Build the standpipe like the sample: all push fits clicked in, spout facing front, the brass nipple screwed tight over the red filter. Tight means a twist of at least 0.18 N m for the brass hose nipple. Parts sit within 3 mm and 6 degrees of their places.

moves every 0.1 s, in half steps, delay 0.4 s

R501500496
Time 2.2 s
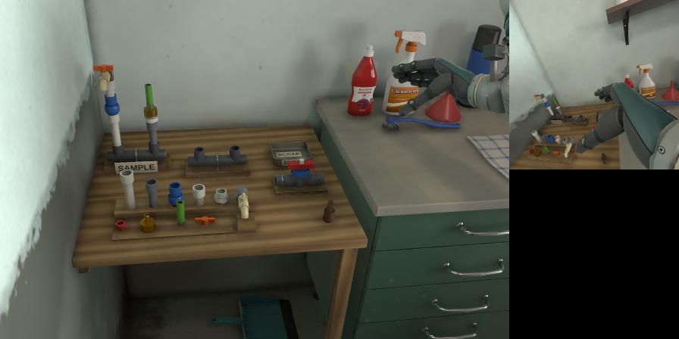C533 R576596472416549522507469595096t515488623i521606624m504606625r487607622l472604602e646560508

hold
Ri501500500r500489501l500498501
Ri502500500m501500500r500458494l502476507
Rm502500500r502436467l506446496
Rm502500500r503448447l507438468
Ri501500500r502476454l504461454
Rr501496475l502487462
Rr500500493l500501484
Rl501500495
R501494496r500500498
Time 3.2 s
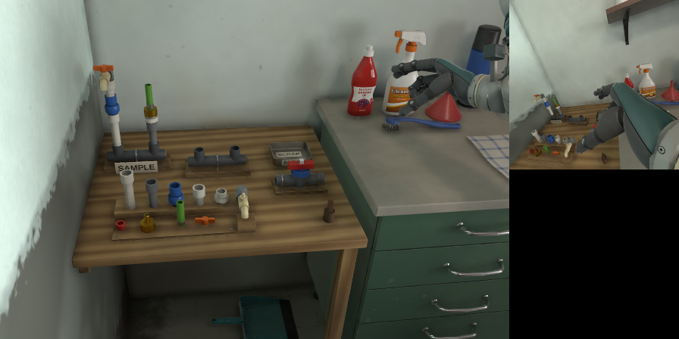C533 R576596472416549522507469595096t515488623i523606624m506606625r489543592l477551599e646560508

R501482496l501500498e501484503
R501466496e501466503
R499450496l500500499e501454503
R499442496e508452503
R501442496e508454503
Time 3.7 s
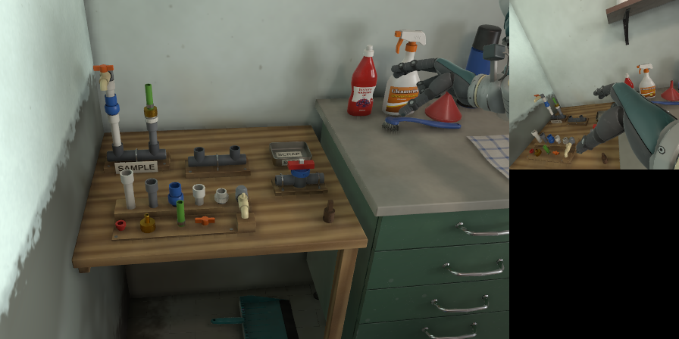C533 R576596472416550522507469595096t515488623i524605624m506606625r490540567l479539561e646560508

R501450498e506456502
R501458498e501458503
R499458497e501456503
R501454496e501456503
R501458496e497458501
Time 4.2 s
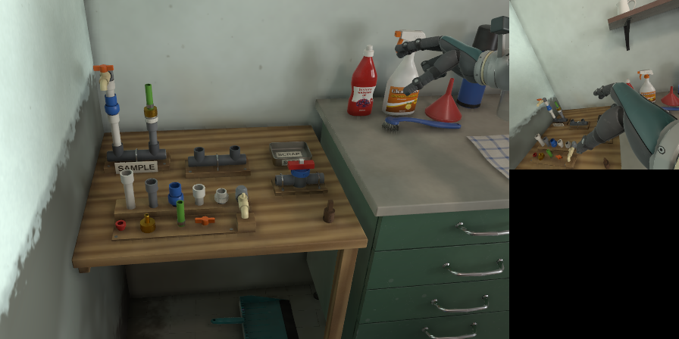C533 R576584472416549522507469595096t515488623i524605624m506606625r490540566l479539560e647550508

R501472496e495466503
hold
hold
hold
hold
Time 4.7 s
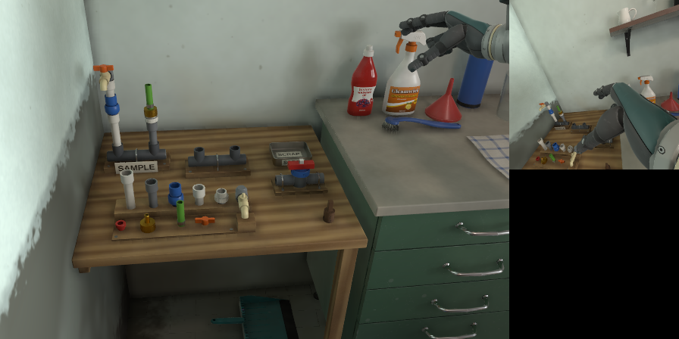C533 R576573472416549522507469595096t515488623i524605624m506606625r490540566l479539560e647538508

hold
hold
R499500496
R499506496497500497500
R497516495492500491500
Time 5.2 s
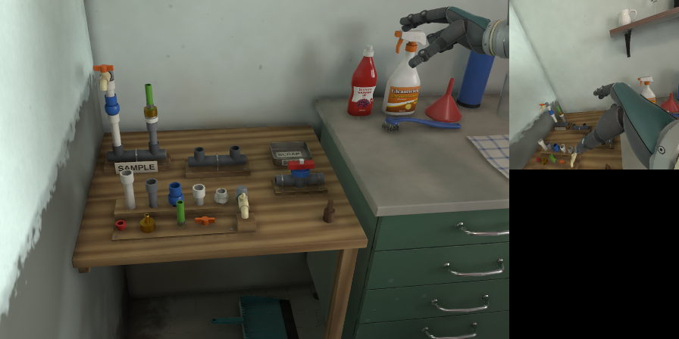C533 R576572472416550522507469595096t515488623i524605624m506606625r490540566l479539560e646536508

R495528496488498485500e501508509
R493538496483498482500e501512511
R492548493478498478500e500516513
R493558489471498473500e499522515
R495566484466498470500e498524518
R497570476458498467500e497528520
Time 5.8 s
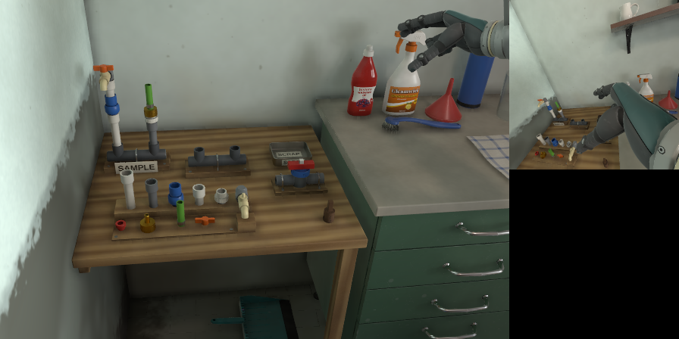C533 R575575471419555519505473596096t515488623i524605624m506606625r490540566l479539560e646537509

R501574466451496465500e499530521
R504574457444496465500e501534523
R505570447438498465500e500538525
R506562437429500466500e500542525
R506548426423502466500e502544526
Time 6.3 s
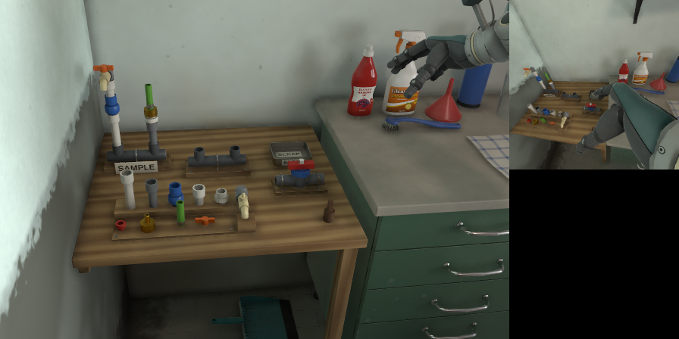C533 R574591468434575501500499600096t515488623i524605624m506606625r490540566l479539560e644542512

R501532420417506470500e503546524
R494512418412512473500e504550525
R480488420406518477500e506552525
R465464429401524480500e508556526
R446446448398532483500e509558524
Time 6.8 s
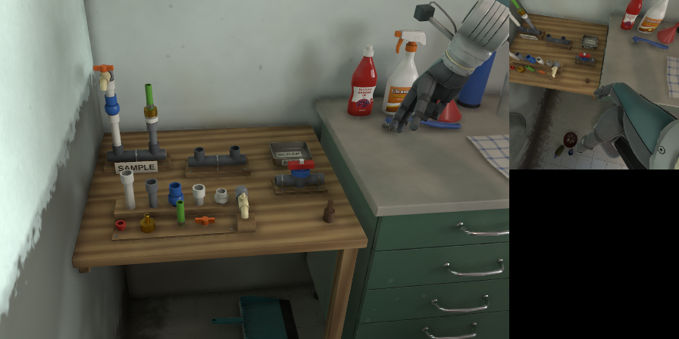C533 R576607453458579455506552585096t515488623i524605624m506606625r490540566l479539560e644551517

R427430474399540486500e510556522
R408422505401550488500e514556521
R390420539403558489500e513558519
R377424573406566490500e511556516
R372430601411574487500e508552513
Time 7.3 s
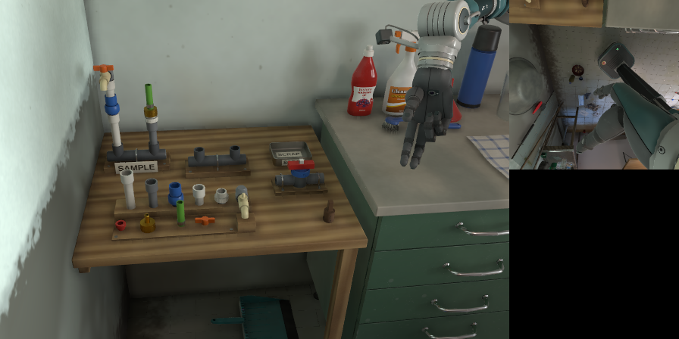C533 R570602434458531415530593519096t515488623i524605624m506606625r490540566l479539560e644563523

R373442622417578485500e500540506
R380462639420580482500e497532503
R390486653425580477500e489530501
R404510662433580474500
R419528667440578472500
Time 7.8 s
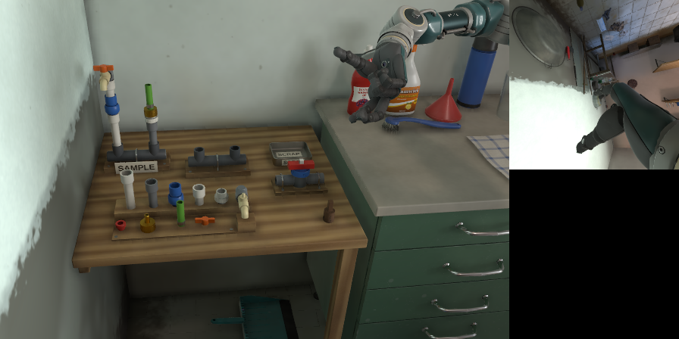C533 R541580447420475446525569432096t515488623i524605624m506606625r490540566l479539560e646575527

R437546665446574472500e478538495
R455562656454570468500e475546494
R472580640458562463500e473550493
R489590623461554458500e472542491
R503604598463544454500e472544489
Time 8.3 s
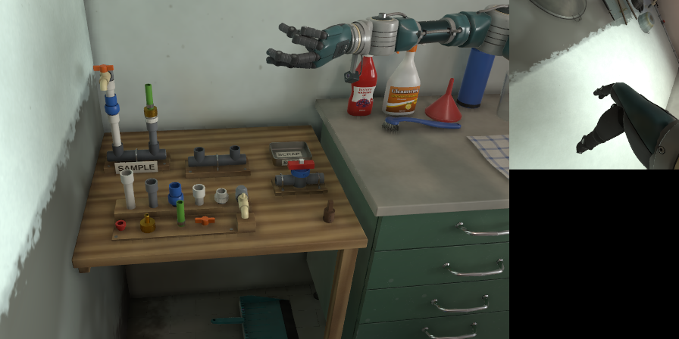C533 R513578489404484524474515405096t515488623i524605624m506606625r490540566l479539560e644582527

R514608572463532452500e473546487
R522610547463522454500e479546487
R528610528462516456500e479540487
R534604511463508458500e483538488
R534592499464502463500e485538487
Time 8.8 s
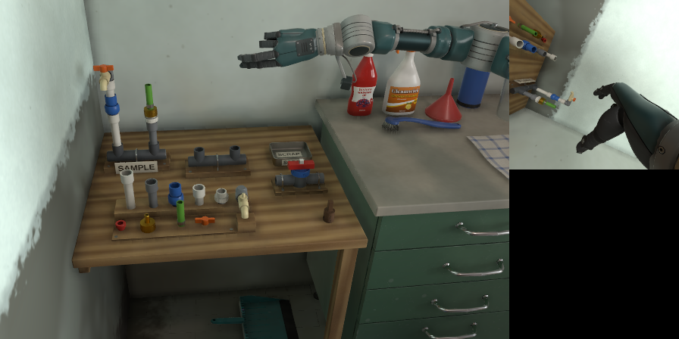C533 R507601526431530566431500428096t515488623i524605624m506606625r490540566l479539560e638592525

R535584490465498467500e487536487
R533574484467496472500e487534487
R531562483470494477500e491530489
R527550482472492482500e491528489
R523540482477492486500
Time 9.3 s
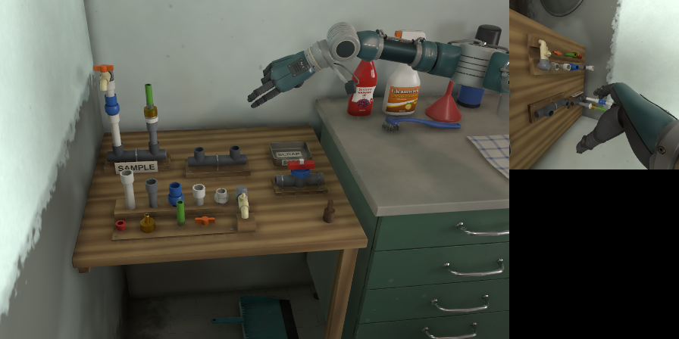C533 R515629533458572555424505435096t515488623i524605624m506606625r490540566l479539560e634602522

R518532485482494490500
R514520490487496494500
R509510492
hold
R501500496500500500500
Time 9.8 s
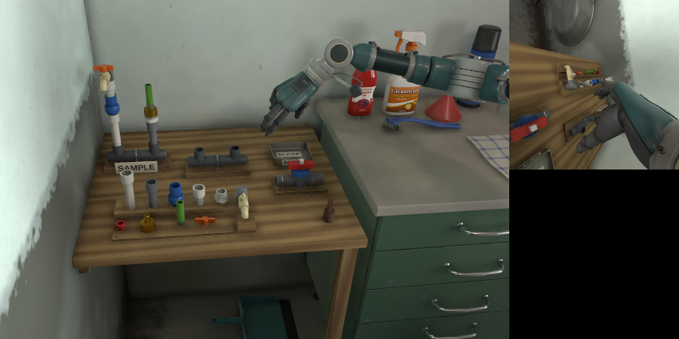C533 R523646529470590532429502430096t515488623i524605624m506606625r490540566l479539560e632610519

hold
hold
hold
hold
hold
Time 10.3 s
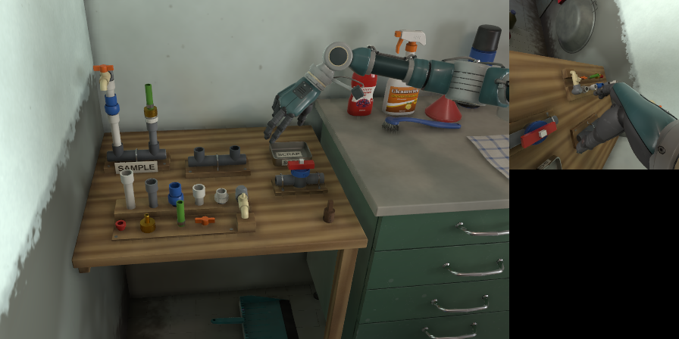C533 R525649528472592526430500428096t515488623i524605624m506606625r490540566l479539560e632611519

R502496494
R503496492
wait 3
B501500501
B506502503
B513504507
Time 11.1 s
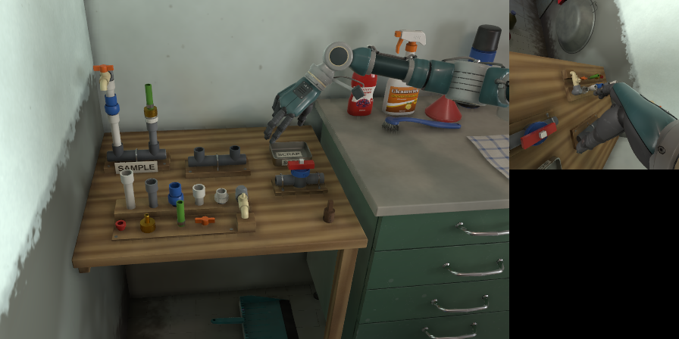C533 R525649527472592526430500428096t515488623i524605624m506606625r490540566l479539560e633611519

B522508511
B529510516
B536513519
B542514522
B546516524
B549517526
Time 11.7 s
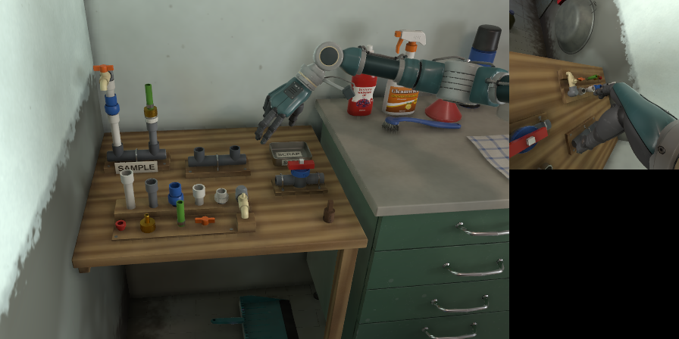C533 R517649526472592526432500427096t515488623i524605624m506606625r490540566l479539560e626611520

B551518527
B552518528
B552518528
B550517527
B548517525
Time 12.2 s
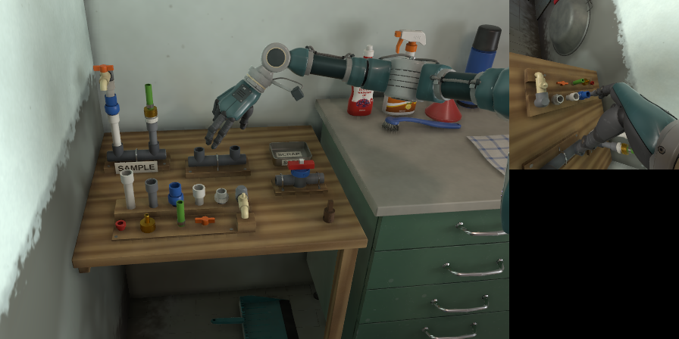C533 R484649518470592523438500422096t515488623i524605624m506606625r490540566l479539560e596611521

B544515523
B539514521
B533511518
R504498499500500500500 B527509514
B520506510
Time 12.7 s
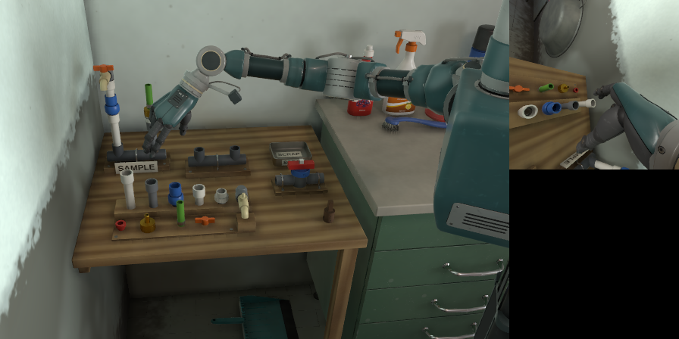C533 R448649507468592520446500416096t515488623i524605624m506606625r490540566l479539560e559611521

B512504506
hold
R504496495
hold
hold
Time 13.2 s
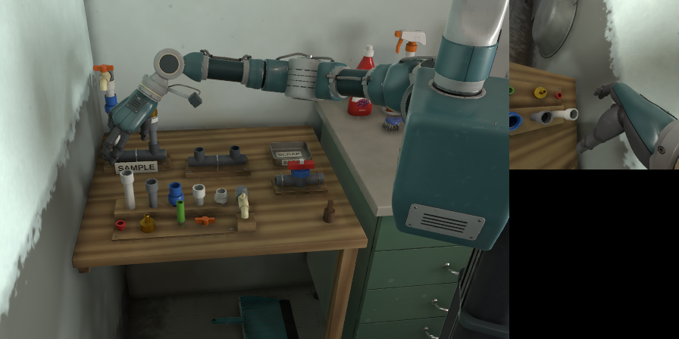C533 R428649500467593519450500413096t515488623i524605624m506606625r490540566l479539560e536611519

hold
hold
hold
hold
hold
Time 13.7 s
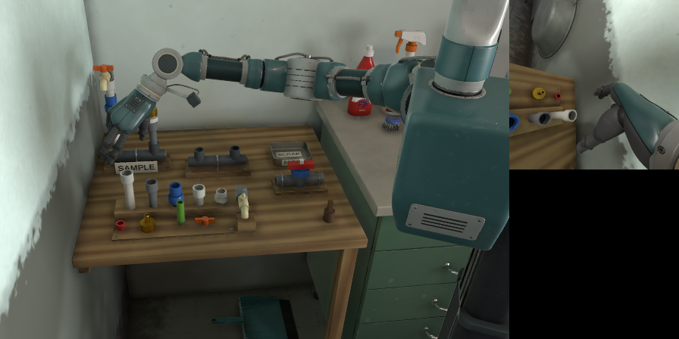C533 R428649499467593519450500413096t515488623i524605624m506606625r490540566l479539560e534611518

hold
R501508496t500504501i500493501m500496500
R501516498t500509501i500488501m500491500
R501522498t500511501i500486501m500488500
R501520498t500513500i500488500m500488500
R501520496t500512500i500489500m500488500
R501520496t500513500i500489500m500488500
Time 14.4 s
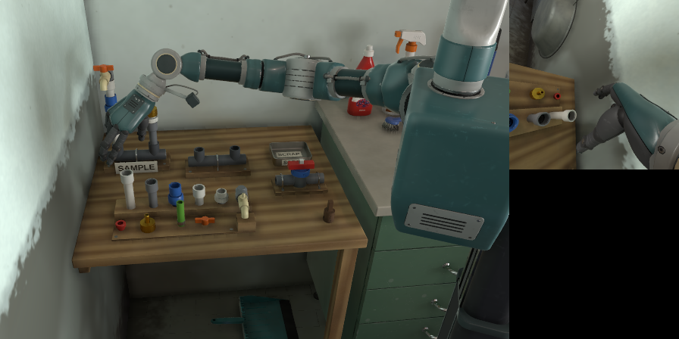C533 R428649499467593519450500413096t515488623i524604625m506606625r490540566l479539560e534611518

R501520498t500514500i500489500m500488500
R501520498t500506500i500495500m500489500
R501520498t500504500i500496500m500495500
R501520496t500503500m500497500
R501520498t500504500i500496500
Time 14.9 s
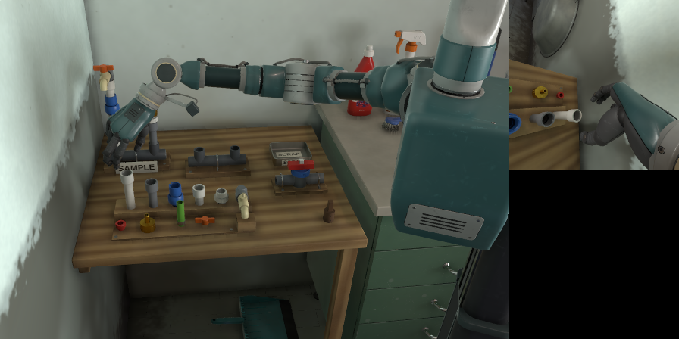C533 R427655499467593519450500413063t515507624i524583626m506587625r490540566l479539560e534614517

R501520498499502502500t500501500i500499500
R501520498t500503500i500498500m500497500
R501520498t500502500i500497500
R501520498t500508500i500494500m500492500
R501520496t500511500i500494500m500490500
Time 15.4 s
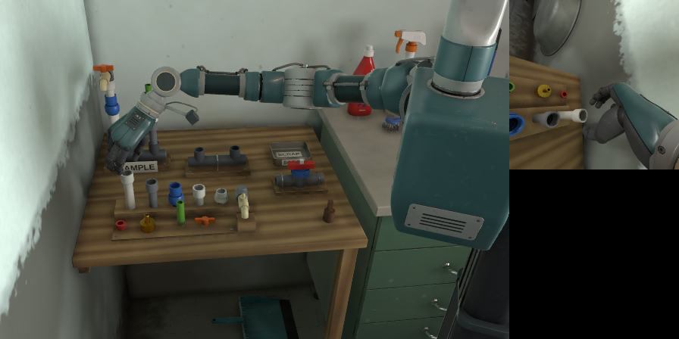C533 R427660499467593519450500413045t515516624i524576626m506577625r490540566l479539560e534616516

R501520496i500494500m500495500
R503518497t500504500i500495500m500495500
R503512497i500498499m500498499
Rt501509498i499495499m500494498r500501498l500501498
Rt502518495i499493498m500492497r500500497l501500497
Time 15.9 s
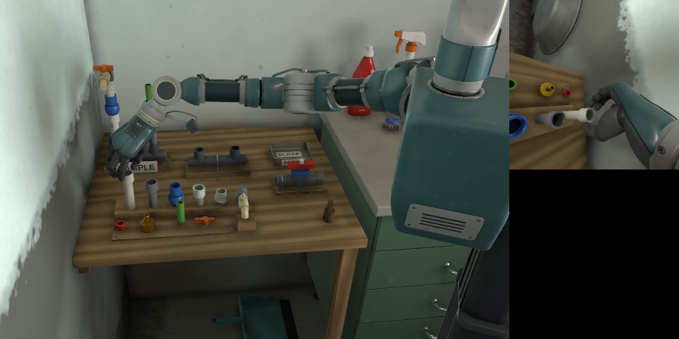C533 R427666499467592519449499414031t515523624i524570626m506570625r490540566l479539560e534619515

Rt502520494i499492498m500491497r500500497l501500497
Rt502520494i499490498m500490497r500500497l501501497
Ri499490497r500500497l501500497
Rr500500497l500500498
R501494498t502518494r500500497l500500498
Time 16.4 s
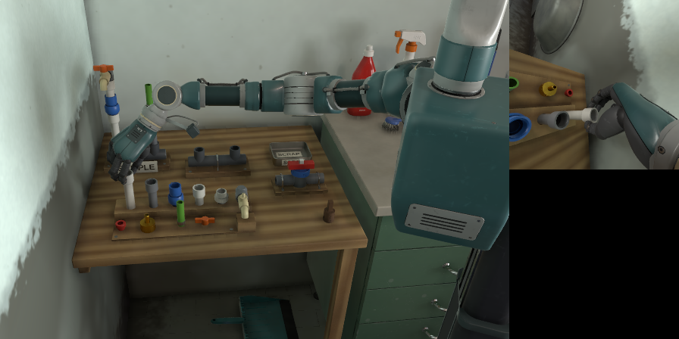C533 R427668499467592519449499414024t515527624i523566625m506566625r490540564l479539558e534620514

R501480498t502517495i499492498m500491497r500501497l500500498
R503460499l500501498
R506438502502502501500r500501498l500501498
R519434519502506501500t501516495m500492497e514468528
R537444546500510500500t501516496i498493498r500501499l500501499
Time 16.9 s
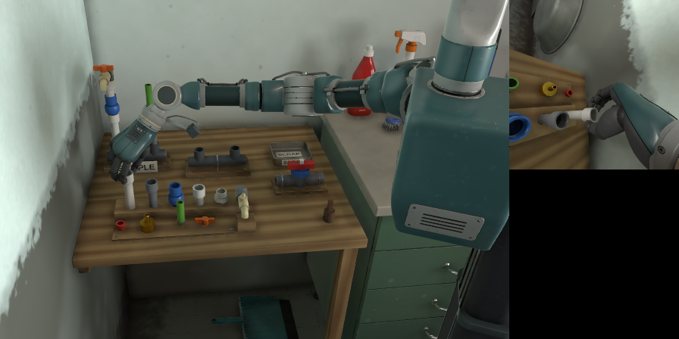C533 R427668499467592518449499414023t515528624i524566625m506566625r490540560l479540554e534620514

R556462571500514500500l500501499
R565472585498518499500t502515496r499501499
R566476587500520500500r499501499
R566480587500522500500
R566480585500522500500
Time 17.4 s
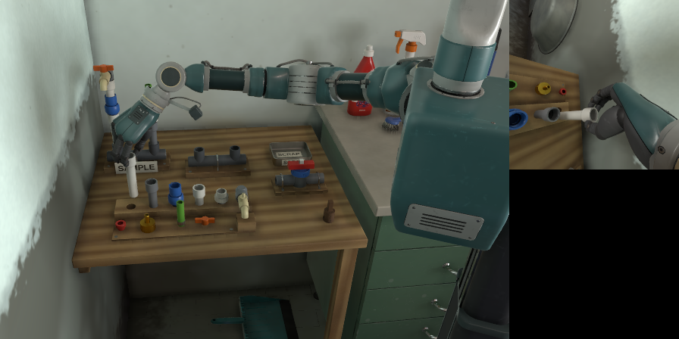C533 R430656504467592520446500416023t515528624i524566625m506566625r490541557l478541552e538614520

R566478587500522500500e566482535
R566480587501520498500e564480530
R566480587501520498500e563480525
R564482580500518500500e556484521
R556482573500514500500e550488514
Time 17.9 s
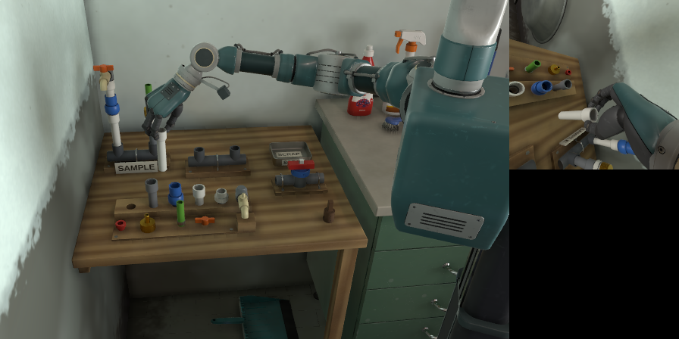C533 R446650526471592525433499426024t516527624i524566625m506566625r490542556l478542551e556612532

R543494554500510500500e535492509
R528512535501506498500
R514520515501504498500
R505512504
hold
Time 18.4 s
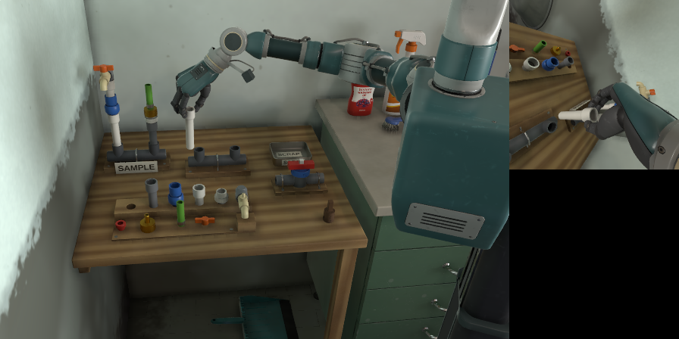C533 R462645548475592529422499438024t516527624i524566625m506566625r490542556l478542551e571608538

hold
R503504497498500499500t500515496m500493498r500501500
R503510497496500499500
R501516496
R501518496t501514496i499494498
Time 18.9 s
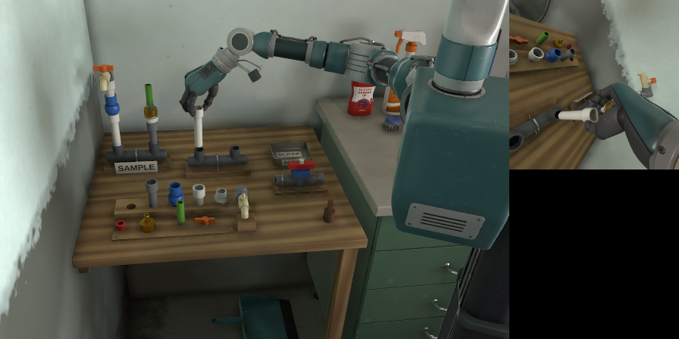C533 R465648553477593530420500440024t516527624i524566625m506566625r490542556l478542551e574608539

R501520496
R503522497
R503528497t503516496i499493499m499491497
R505534497t504519495i499491498m499490496
R504534499499500497500m500489496
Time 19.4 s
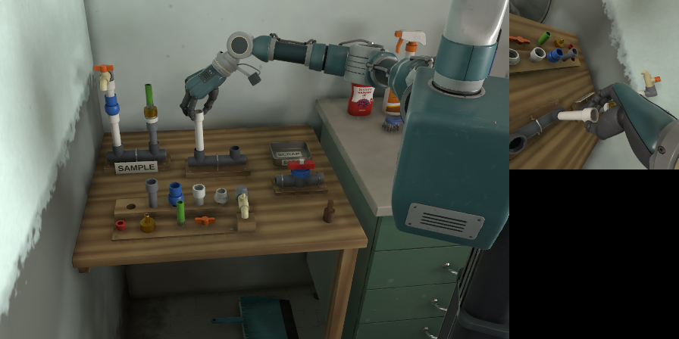C533 R465651553477593529420499440024t515528624i524566625m506566626r490543556l478542551e574609538

Rt504519494i499490497
hold
hold
R505514497t504518495
R505502497
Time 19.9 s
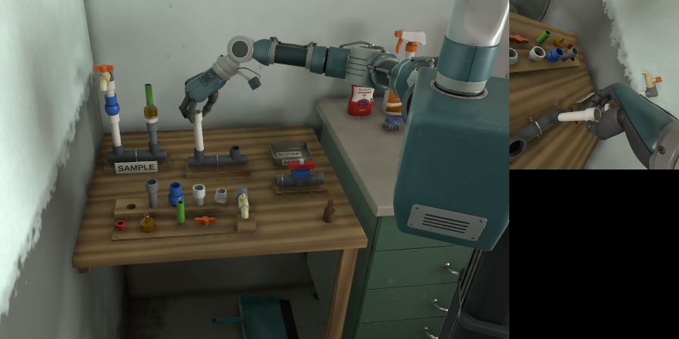C533 R465653553476593529420497440023t513528624i524566625m505566625r490543556l478542551e574610538

R503492497
R501484496
hold
R502488494
Rt501520494m500491497
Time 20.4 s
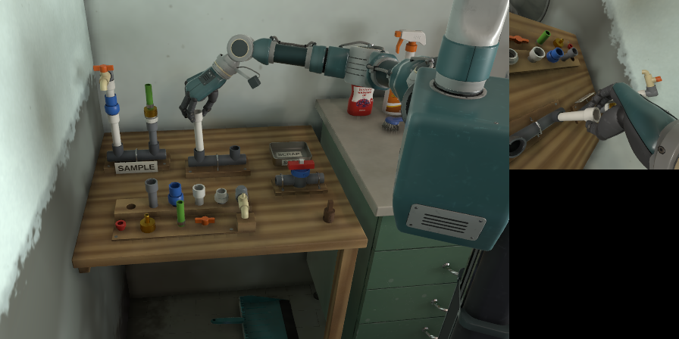C533 R465652553477593528420498440023t514528624i524566625m506566625r490543556l478542551e574610538

hold
hold
R503498499499500504500
R504500499497500508500
R506508500
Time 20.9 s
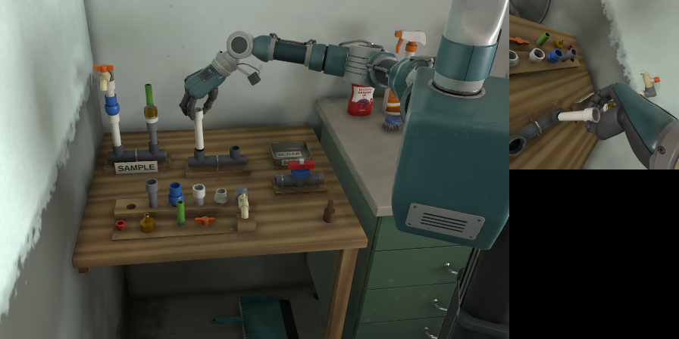C533 R465651553477593528420498440023t514528624i524565625m506566625r490543556l478542551e574609538

R505516497
R501520498
R499522496
R503528497
R504534499
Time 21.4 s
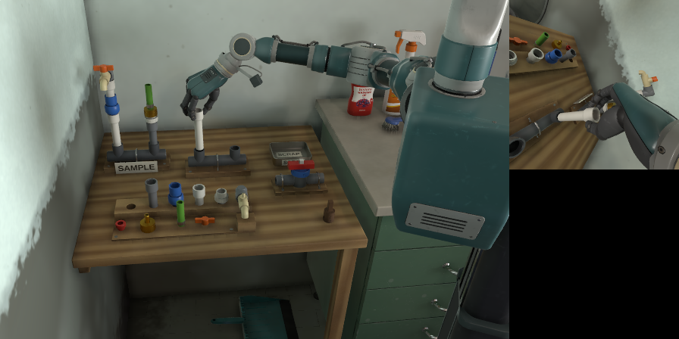C533 R466652553474593527420495440023t514528624i524565625m506566625r490543556l478542551e575610538

R506534500t505518495m500488496
R506532500
hold
hold
R504522499
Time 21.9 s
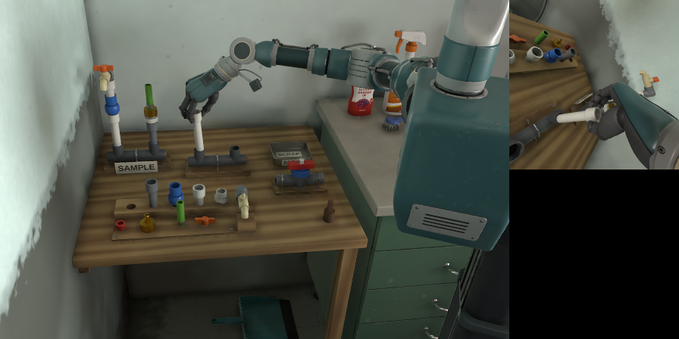C533 R465653553472592527420493441022t510529623i524566625m506568626r490543556l478542551e575611538

R504514499
R503506497
R501498496
R499492496
R500486494
R500486494i498491498m499490496
